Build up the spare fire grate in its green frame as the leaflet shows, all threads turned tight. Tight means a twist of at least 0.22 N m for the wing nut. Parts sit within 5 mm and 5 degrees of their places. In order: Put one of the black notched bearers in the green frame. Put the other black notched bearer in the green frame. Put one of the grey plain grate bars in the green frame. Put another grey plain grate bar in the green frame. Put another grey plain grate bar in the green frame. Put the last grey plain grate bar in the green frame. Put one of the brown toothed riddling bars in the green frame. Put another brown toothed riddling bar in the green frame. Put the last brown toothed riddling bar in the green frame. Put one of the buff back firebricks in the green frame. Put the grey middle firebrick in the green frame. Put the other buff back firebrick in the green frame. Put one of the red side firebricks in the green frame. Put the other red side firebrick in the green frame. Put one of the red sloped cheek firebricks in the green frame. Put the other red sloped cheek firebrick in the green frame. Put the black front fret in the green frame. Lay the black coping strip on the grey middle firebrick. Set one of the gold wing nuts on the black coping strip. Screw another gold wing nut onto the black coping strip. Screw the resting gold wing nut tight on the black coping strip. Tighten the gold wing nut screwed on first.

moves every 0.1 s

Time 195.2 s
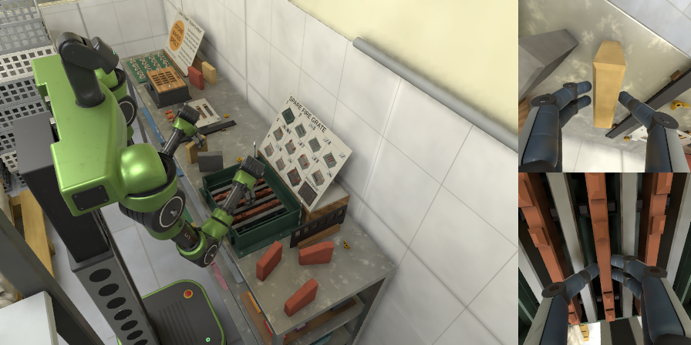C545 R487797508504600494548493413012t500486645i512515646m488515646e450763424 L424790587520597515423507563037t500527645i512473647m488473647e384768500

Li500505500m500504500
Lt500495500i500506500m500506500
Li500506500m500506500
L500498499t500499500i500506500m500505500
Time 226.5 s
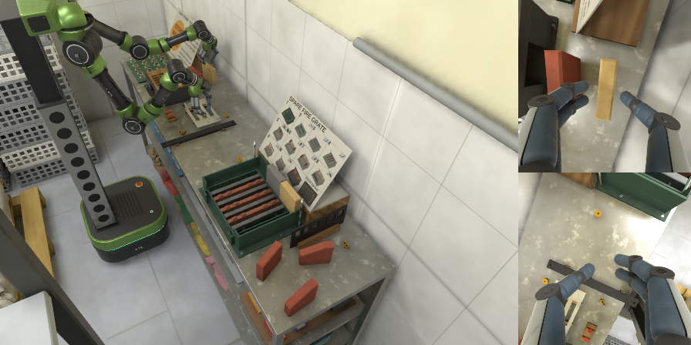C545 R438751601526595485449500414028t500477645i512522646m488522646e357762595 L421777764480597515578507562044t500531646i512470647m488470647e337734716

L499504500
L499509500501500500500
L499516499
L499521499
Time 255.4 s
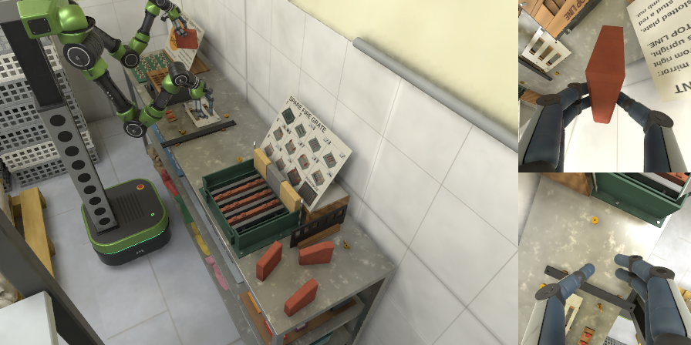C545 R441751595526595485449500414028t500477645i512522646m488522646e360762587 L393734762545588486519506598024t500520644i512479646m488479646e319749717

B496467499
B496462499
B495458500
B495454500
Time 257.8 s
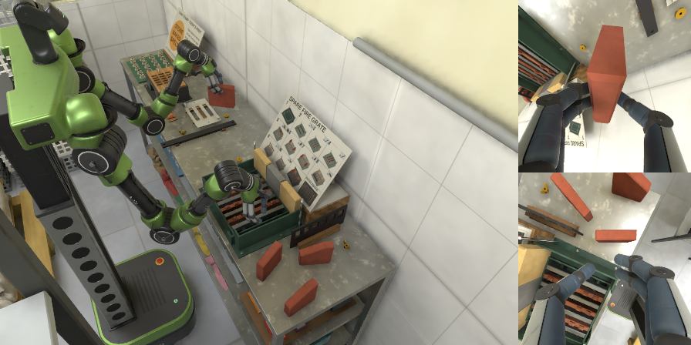C545 R502751448526595485448500415028t500477645i512522646m488522646e421762443 L456734615545588486520505598024t500521645i512480646m488480646e381749573

B492428500
B492430499
B492433499
B492435499
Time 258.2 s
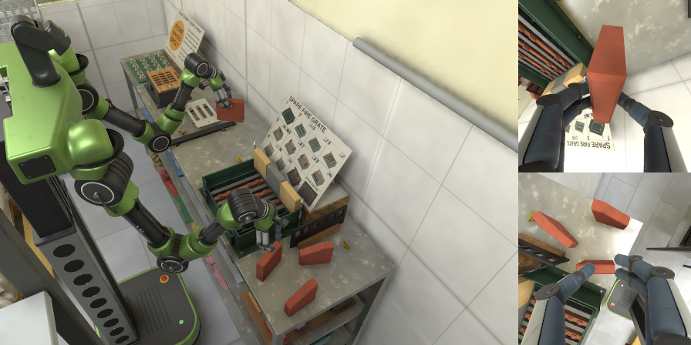C545 R513751420526595485448500415028t500477645i512522646m488522646e432762416 L468734588545588486520505598024t500521645i512480646m488480646e393749546

B493437500
B493440500
B494444500
B494447499
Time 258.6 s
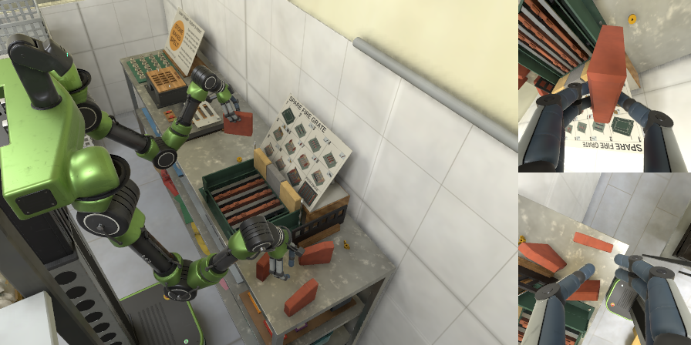C545 R523751397526595485448500415028t500477645i512522646m488522646e442762392 L477734565545588486520505598024t500521645i512480646m488480646e402749523

B495450499
B495454500
B495458500
B495462500
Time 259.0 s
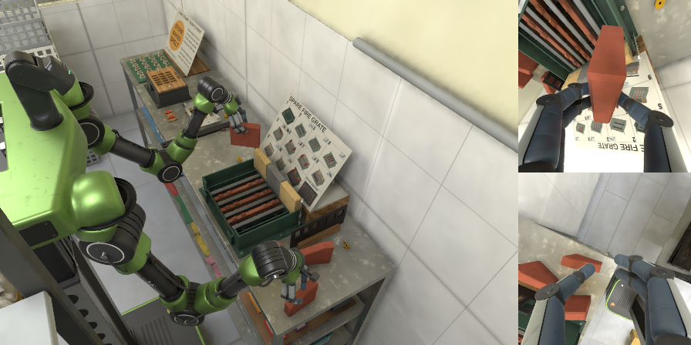C545 R531751379525595485448500415028t500477645i512522646m488522646e449762374 L485734547545588486520505598024t500521645i512480646m488480646e410749505

B496466499
B497470500
B497475500
B498479500
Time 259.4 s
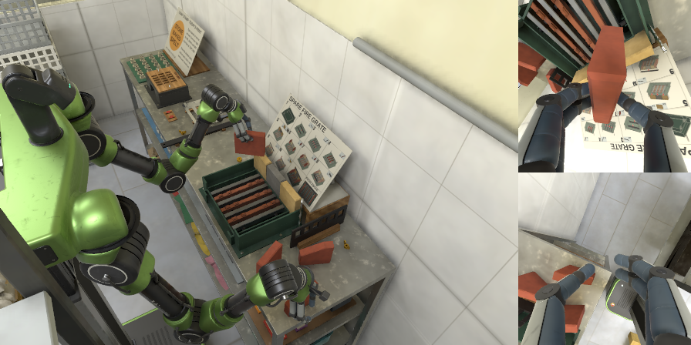C545 R535751367525595485448500415028t500477645i512522646m488522646e454762362 L490734535545588486520505598024t500521645i512480646m488480646e415749493

B498484500
B499488500
B499493500
hold
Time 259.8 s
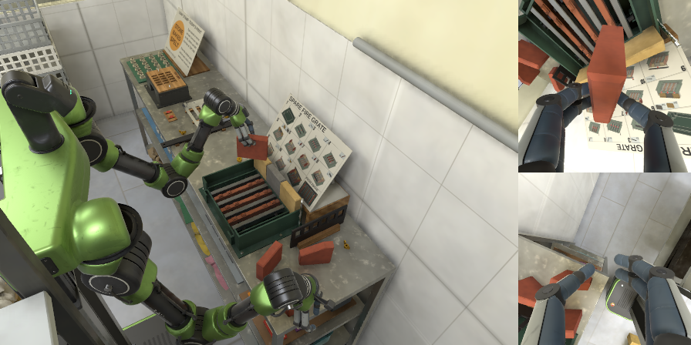C545 R537751362526595485447500415028t500477645i512522646m488522646e456762357 L492734530545588486520505598024t500521645i512480646m488480646e417749488

hold
hold
hold
hold
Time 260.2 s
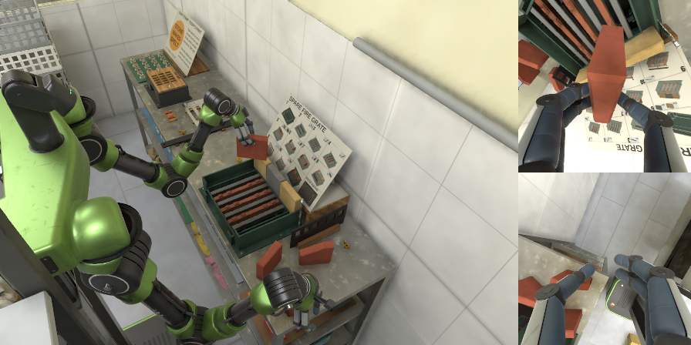C545 R537751362526595484447500415028t500477645i512522646m488522646e456762357 L492734530545588486520506598024t500521645i512480646m488480646e417749488

hold
R496500506500496500500t500493500i500506500m500506500 L496496503500495500500
R492500516499491499500t500492500i500508500m500508500 L492497509500490500500
R485502533498481498500 L486497519500480500500
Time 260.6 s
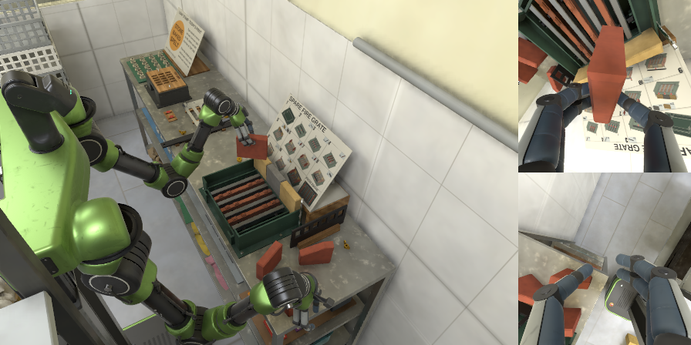C545 R537751364526595485451500413036t500473645i512526646m488526646e456763358 L492734531545588488516506599024t500521645i512480646m488480646e417749488

R480503546498473497500t500496500 L481499527500471500500
R476505556498467496500 L478503534500464500500
R475506560498464496500 L478509535500462500500
R474507561499463496500 L480519531501466500500
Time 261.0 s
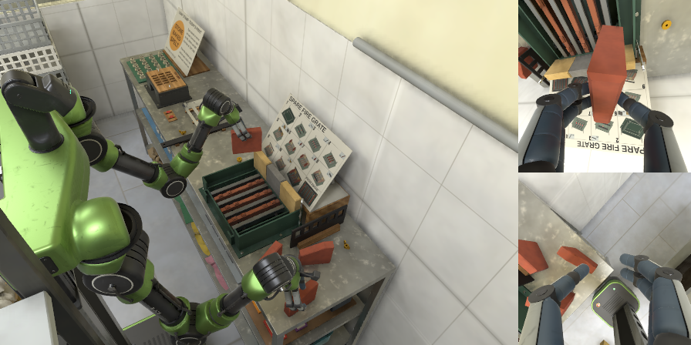C545 R530753382534594492484498401044t500469645i512530646m488530646e450764361 L485736542547588505479506597024t500521645i512480646m488480646e416750488

R475509562500463495500 L484526524501472500500
R474511562501463495500 L490526515501482500500
R474513562501462494500 L494521506
R474516562501462495500 L497511501
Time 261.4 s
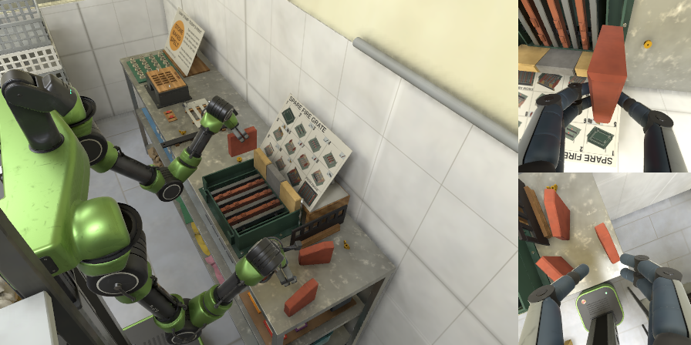C545 R521757404540591508527497404044t500469645i512530646m488530646e444766364 L481745549544588517454506589024t500521645i512480646m488480646e413752486

R475519561502462495500
R476524560502464496500
R478528556502466497500
R482531546501472498500
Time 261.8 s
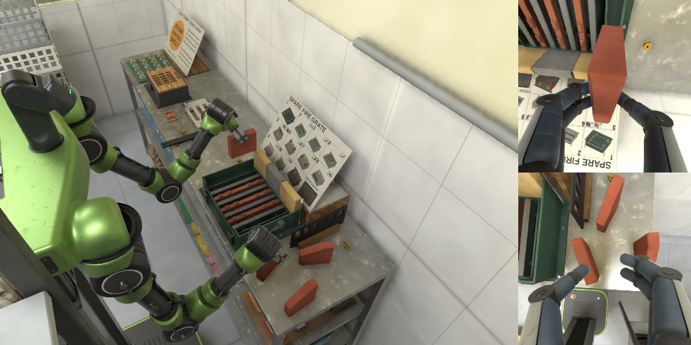C545 R513764425537589526565495424044t500469645i512530646m488530646e441766367 L481747549544588517454505589024t500521645i512480646m488480646e412753485

R486531533501479498500
R491529519501487499500
R495525509
R498518502
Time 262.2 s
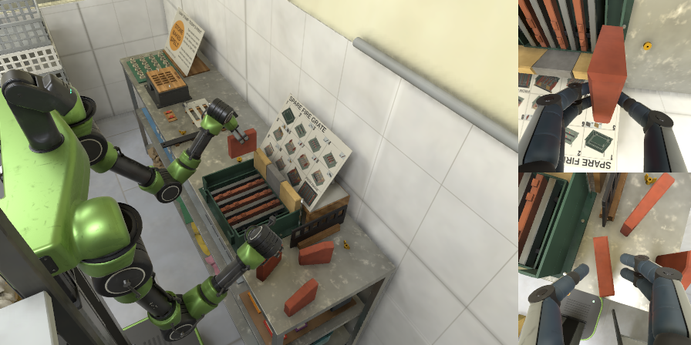C545 R509775435533588533578494438044t500469645i512530646m488530646e439766367 L481747549544588517454505589024t500521645i512480646m488480646e412753485

R499512499
hold
R499502499
hold
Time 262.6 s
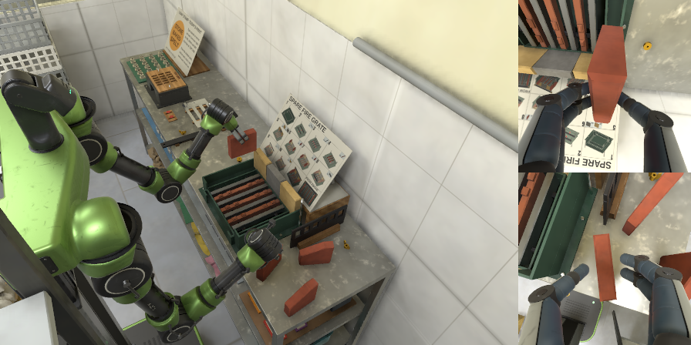C545 R509778435533588534578495438044t500469645i512530646m488530646e438767366 L481747549544588517454505589024t500521645i512480646m488480646e412753485

hold
hold
R499499498
R500499497 L499496498
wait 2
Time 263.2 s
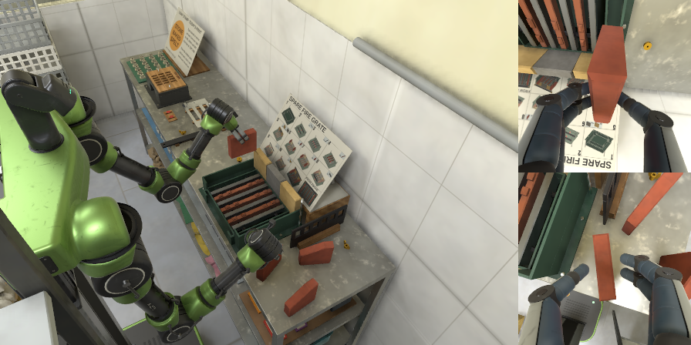C545 R509778434533588534578495438044t500469645i512530646m488530646e438767366 L481747549544588517454505589024t500521645i512480646m488480646e412753485

hold
L499497498500499500500
L499499499
L499502499
L499506499
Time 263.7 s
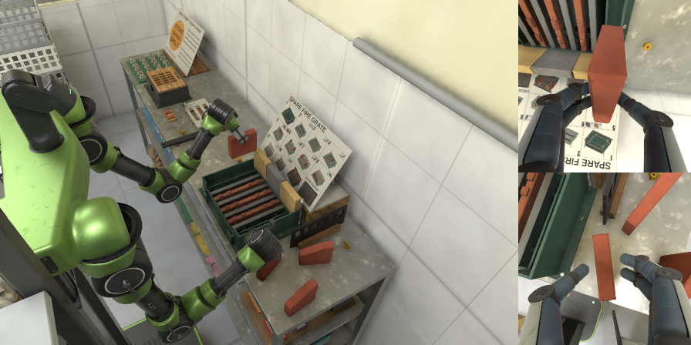C545 R510778434533588534578495438044t500469645i512530646m488530646e438767366 L481747549544588518453505588024t500521645i512480646m488480646e412753485

L498511498
L498516498
L498519498
L499520498
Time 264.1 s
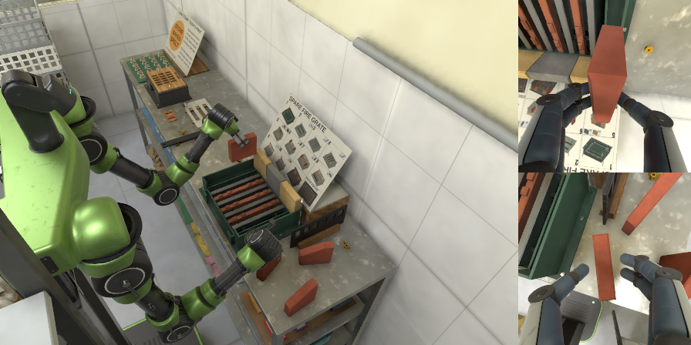C545 R510778434533588534578495438044t500469645i512530646m488530646e438767366 L481753549544588518453505588024t500521645i512480646m488480646e409755483

L499520499
L499520499
L498520498
R499500498 L498519498500500500500
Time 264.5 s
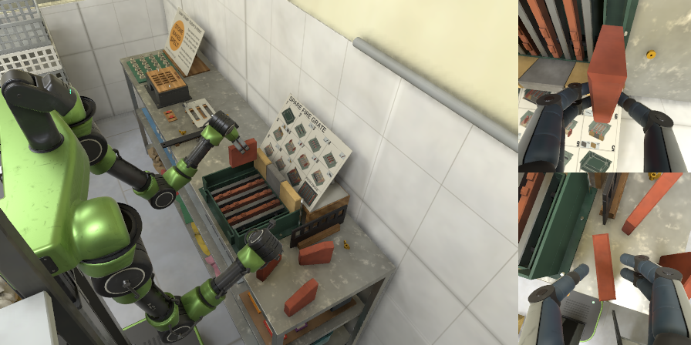C545 R510778434533588534578495438044t500469645i512530646m488530646e438767366 L481761549544588518453505588024t500521645i512480646m488480646e406757481

R499504498 L498520498
R499509499500500499500 L499520499
R500516499 L499520499
R500521500 L498520499
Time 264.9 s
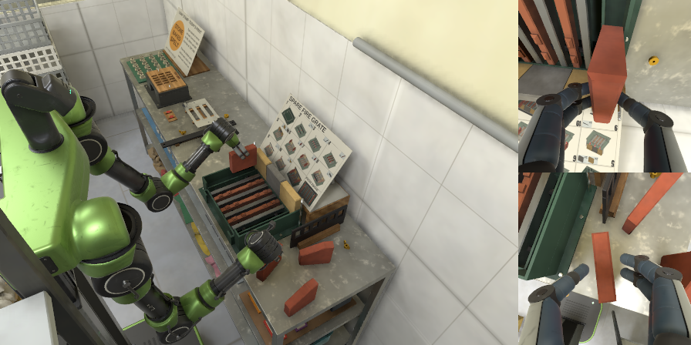C545 R510780434533588534578494438044t500469645i512530646m488530646e437767365 L481768549544588517453506588024t500521645i512480646m488480646e403759479

R500523499 L498518498
R499522499t500503500i500497500m500497500 L498516498
R499517499t500504499 L499512498
R499512499t500503500 L499508498
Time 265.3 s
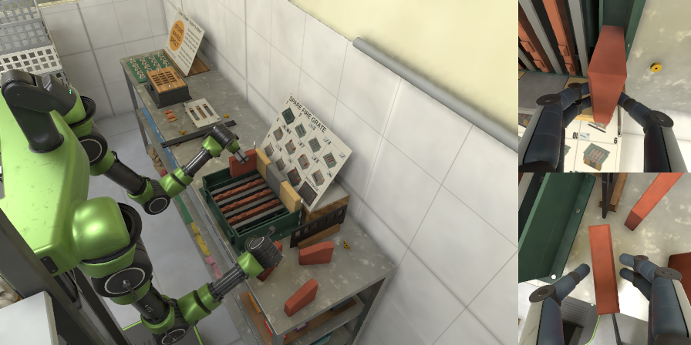C545 R510788435533588534578494438040t500471645i512528646m488528646e434767364 L481776549543588517453506588024t500521645i512480646m488480646e401760477

Rt500505499i500497500m500497500 L499502499
Rt500510498i500492499m500492499
Rt500502500i500498500m500499500
Rt500498501i500498501m500498501
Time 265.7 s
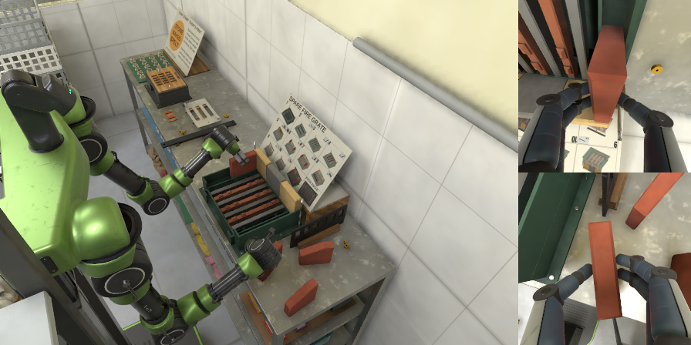C545 R510790435533588534578494438030t500477644i512524646m488524646e434767364 L481778549544588517453506588024t500521645i512480646m488480646e401760477

Ri500502501m500497501
R499499498
Rm500495500
Rm500495500
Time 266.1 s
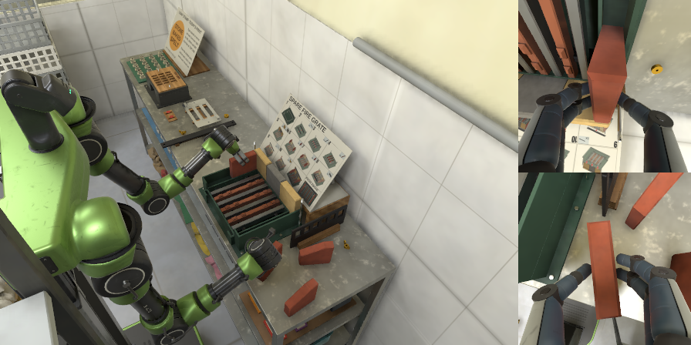C545 R510790434533588534578494438032t500474645i512525647m488521647e434767364 L481778549544588517453506588024t500521645i512480646m488480646e401760477

Rm500494500
Rt500508498i500494498m500494498
Rt500516494i500487496m500488495
Rt500523491i500482494m500484493
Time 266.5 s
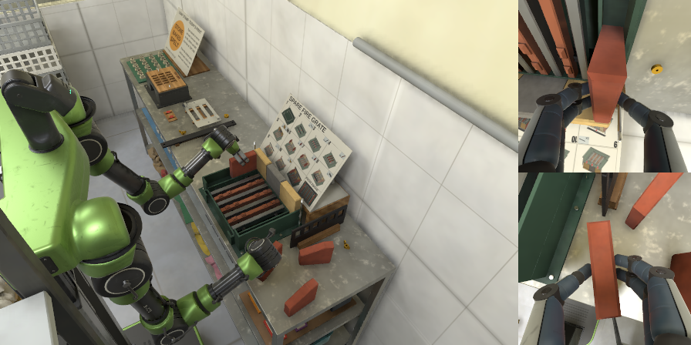C545 R510790434533588534578494438025t500477644i512520645m488519647e434767364 L481778549544588517453506588024t500521645i512480646m488480646e401760477

Rt500520492m500482492
Ri500486496m500481493
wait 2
R499494499 L499499499t500490497i500509497m500509497
R499489499 Lt500499500i500501500m500501500
R499478500 Lt500501500i500498500m500498500
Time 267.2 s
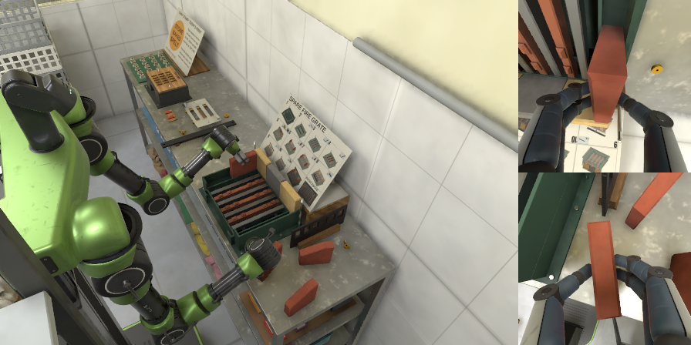C545 R510789434533588533578494438024t500478644i512519646m488519647e434767364 L481778549544588518453506588025t500522645i512479646m488479646e401760477

R499468501 Lt500503500i500497500m500497500
R499459503 Lt500503500i500496500m500496500
R500457505500501500500 L499498499i500497500m500497500
R501456510500502500500 L499491498
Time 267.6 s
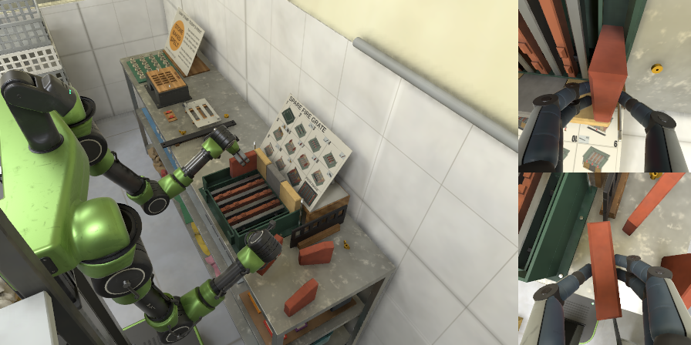C545 R510780435533588534578494438024t500478644i512519646m488519647e438767366 L481778549544588518453505588032t500525645i512476646m488476646e401760477

R502458514500504500500 L498481499t500504500i500496500m500497500
R502458519501505500500 L495463499t500505500i500496500m500496500
R504458523501506500500 L488448500499501501500i500496500
R505458529501507500500 L473443500499502503500
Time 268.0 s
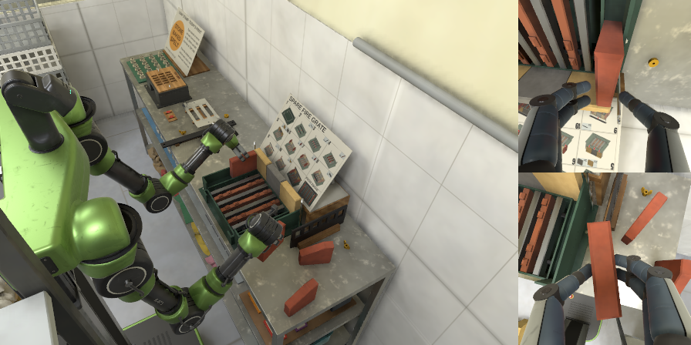C545 R511766440535588532575494434024t500478644i512519646m488519647e446764373 L481770549544588518453505588039t500529645i512472646m488473646e403759479

R506458535500508500500 L456448500499503505500
R507458545500511500500t500519493i500485494 L441459500499504507500m500499500
R508459553500513499500 L433468500498505508500
R510463560501516499500 L428478501498505509500
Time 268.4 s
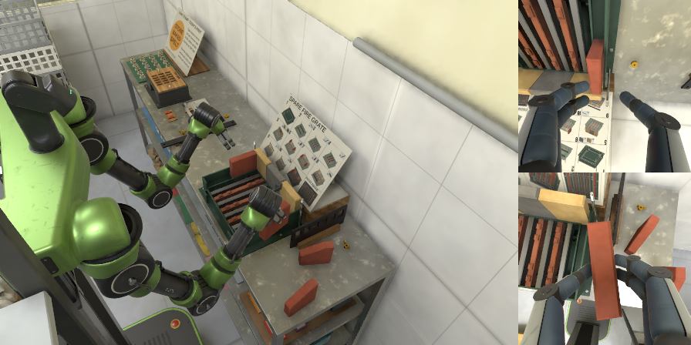C545 R514752456538588527566494425024t500478644i512519646m488519647e455758385 L463752549538591515457504590043t500530645i512471646m488471646e402758483

R511468563501517499500 L428485501498504509500
R510478560501517500500 L434493500499503508500
R509488552501515500500 L443499500499502507500
R505500533501510500500 L459505499500501506500
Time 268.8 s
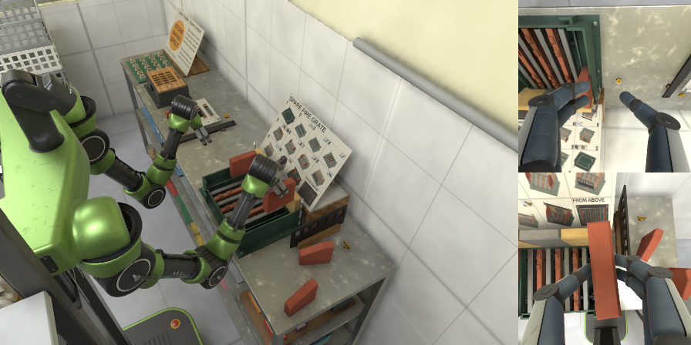C545 R518744477543589519550494414024t500477644i512519646m488518647e460750401 L441749550531595512461501592043t500530645i512471646m488471646e394761483

R503507515501505499500 L474506498
R501507502 L487505497
L495502498500500501500
R500499498
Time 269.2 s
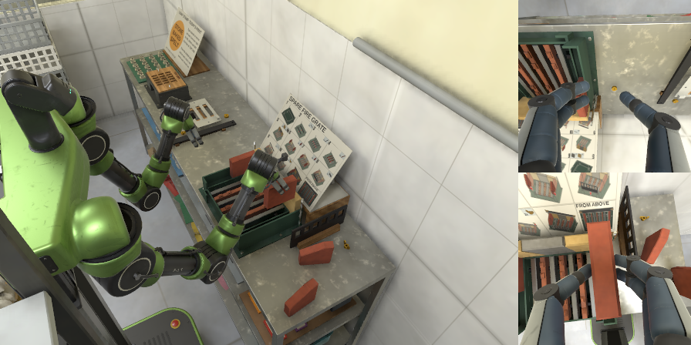C545 R519747481544588517546494412024t500477644i512519645m488518647e460749402 L434751550527595512461500592043t500530645i512471646m488471646e391762481

hold
L499499499
R498497498
R499498497500500499500
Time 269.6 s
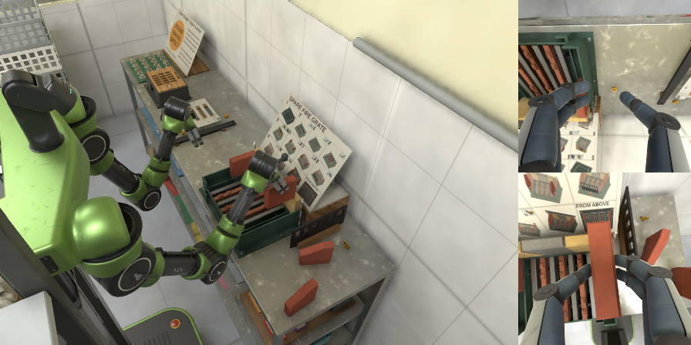C545 R519747482544588517546494412024t500477644i512519645m488518647e459749402 L434751550527596511461500592043t500530645i512471646m488471646e391762481

R499499496500501498500
R499502497
R499506498
R499512498500500499500
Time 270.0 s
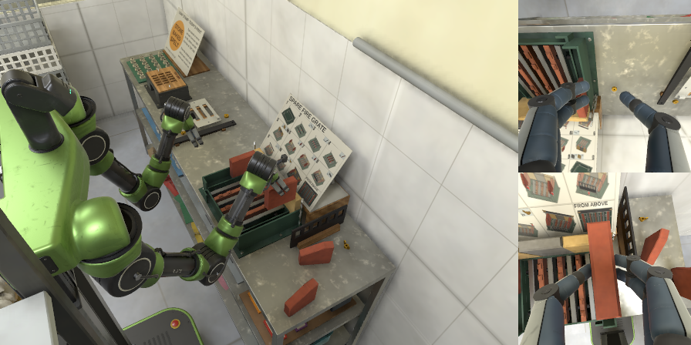C545 R519748481546587517546493411024t500477644i512519645m488518647e458750402 L434751550527596511461500592043t500530645i512471646m488471646e391762481

R499516498
R498519498
R498520498
R498520498
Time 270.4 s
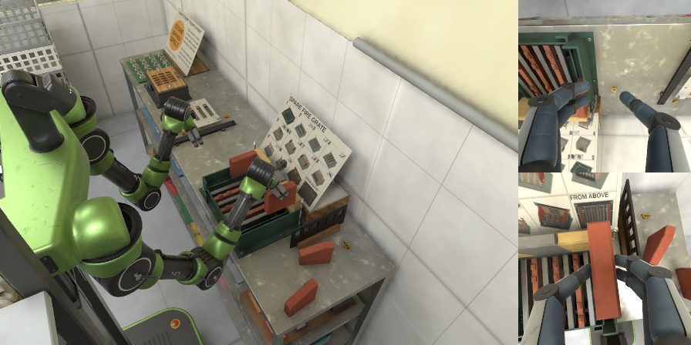C545 R519756481546587517546493411024t500477644i512519645m488518647e456752399 L434751550527596511461500592043t500530645i512471646m488471646e391762481

R499520498
R499520498
R499520498
R499520498
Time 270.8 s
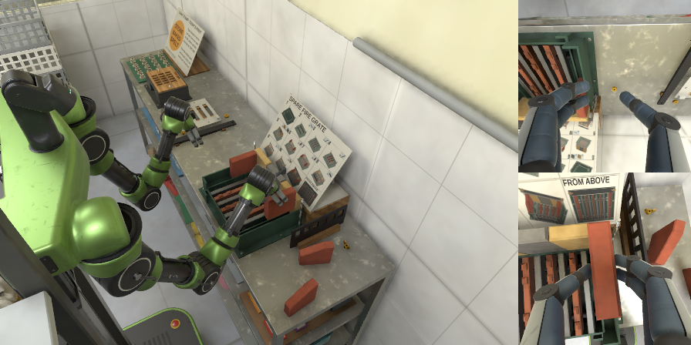C545 R519763481546587517546493411024t500477644i512519645m488518647e454755396 L434751550527596511461500592043t500530645i512471646m488471646e391762481

R499521498
R499520498
R499519498
R498519498
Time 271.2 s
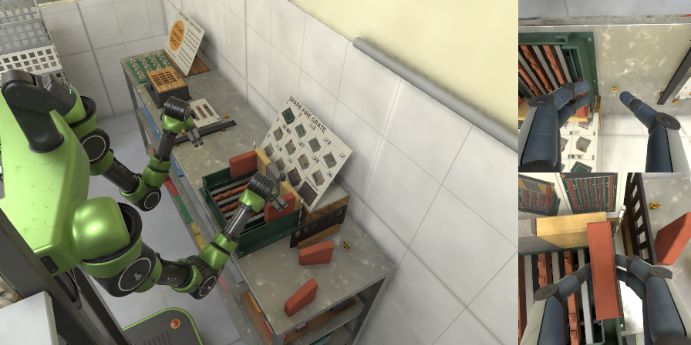C545 R520771481546587517546493411024t500477644i512519645m488518647e452756394 L434751550527596511461500592043t500530645i512471646m488471646e391762481

R498517498
R498512499t500518494i500485494
R499507499
R499502499
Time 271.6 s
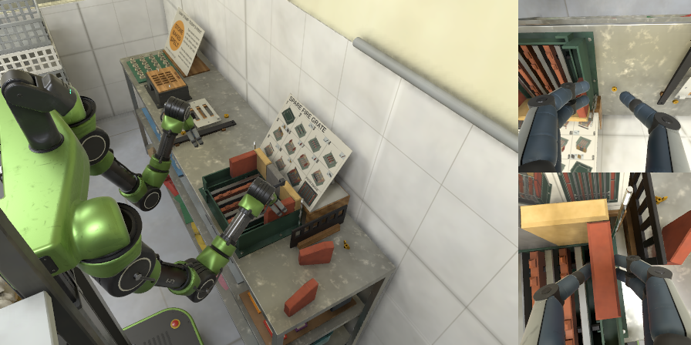C545 R519777481546587517546493411024t500477644i512519645m488518647e451757392 L434751550527596511461500592043t500530645i512471646m488471646e391762481

R499499498
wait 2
R499501499t500510497i500492497m500491497
Rt500499500i500499500m500499500
Rt500498500i500501500m500501500
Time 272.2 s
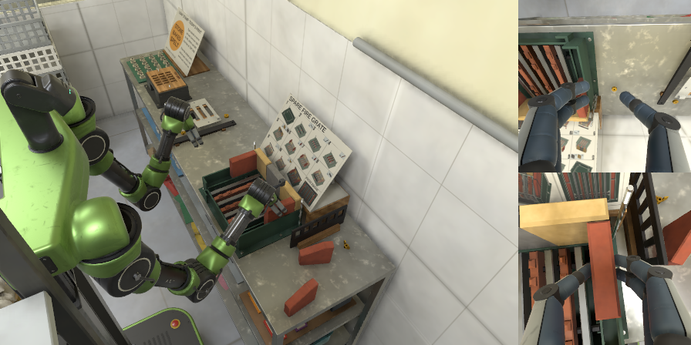C545 R519778481546587517546493411026t500476644i512519645m488519647e451757392 L434751550527596511461500592043t500530645i512471646m488471646e391762481

Rt500497500i500503500m500503500
Rt500497500i500503500m500503500
hold
Rt500501500
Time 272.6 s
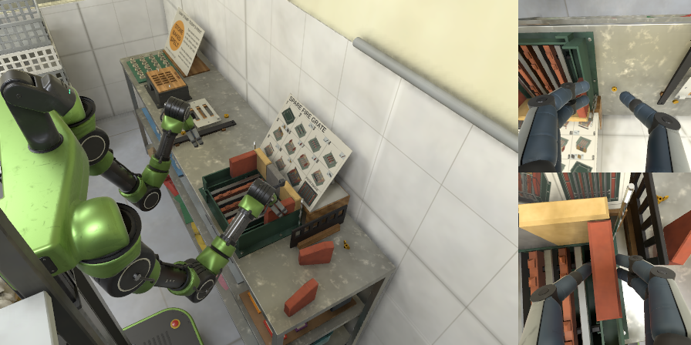C545 R519778481546587517546493411033t500473645i512522646m488522647e451757392 L434751550527596511461500592043t500530645i512471646m488471646e391762482

R499499498t500501500i500502500m500505500
Ri500503501
Rt500499501
Ri500503501
hold
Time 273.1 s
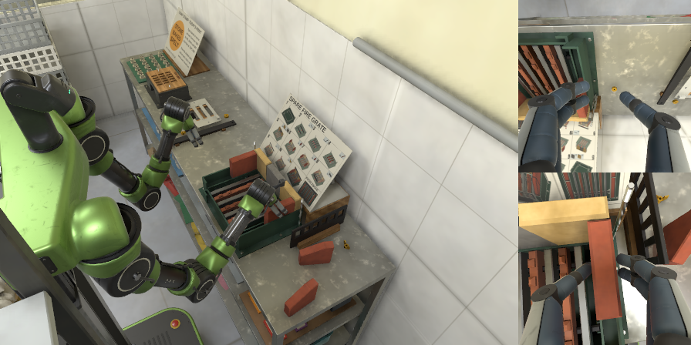C545 R519778481546587517546493411035t500473645i512525646m488526647e451758392 L434751550527596511461500592043t500530645i512471646m488471646e391762482

R500494499
R500486499
R501474492t500496500i500504500m500503500
R504465479500498501500
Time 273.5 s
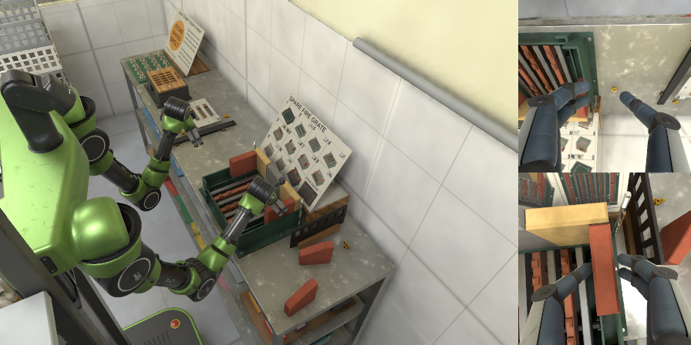C545 R519774481546587517546493411038t500472646i512527647m488527647e452757393 L434751550527596511461500592043t500530645i512471646m488471646e391762482

R508466460500497501500
R512476441499495502500
R514489428499495502500
R516497421499495503500
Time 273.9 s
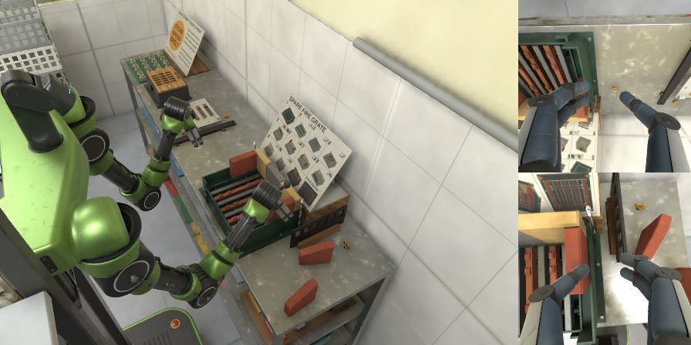C545 R522766467544588519549493413044t500469646i512530647m488530647e453759386 L434751550527596511461500592043t500530645i512471646m488471646e391762482

R516501420499496503500
R517503420498496503500
R516505421
R516507421498498502500
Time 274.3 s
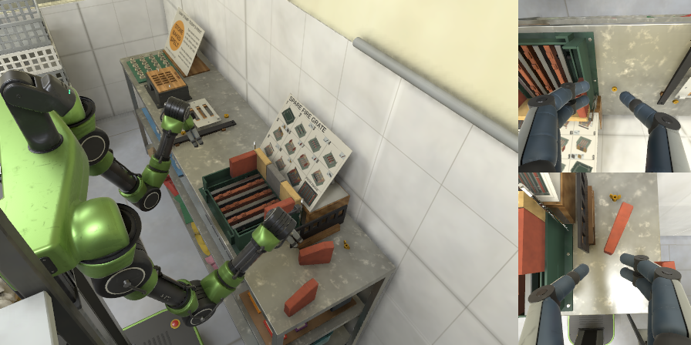C545 R529766437540589520554494416044t500469646i512530647m488530647e453762375 L434751550527596511461500592043t500530645i512471646m488471646e391762482

R516509421499499502500
R516512422
R514517429
R511522440499501501500
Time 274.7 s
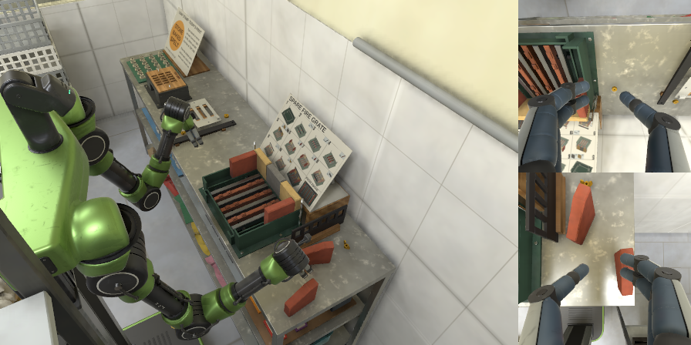C545 R534770411539590520556495417044t500469646i512530647m488530647e451764366 L434751550527596511461500592043t500530645i512471646m488471646e391762482

R508523457
R504521476498500502500
R501516490498499502500
hold
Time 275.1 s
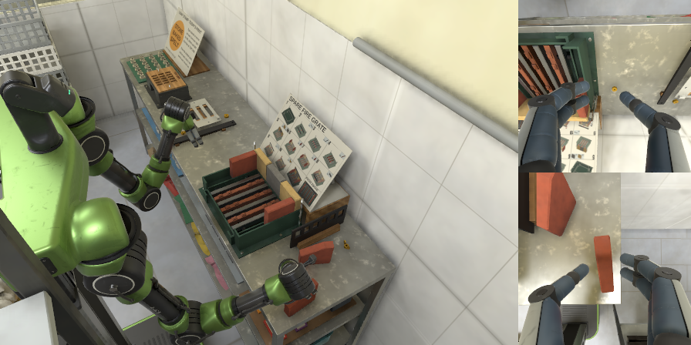C545 R537777401537591519555495417044t500469646i512530647m488530647e450764362 L434751549527596511461500592043t500530645i512471646m488471646e391762482

hold
hold
hold
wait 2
R500500501
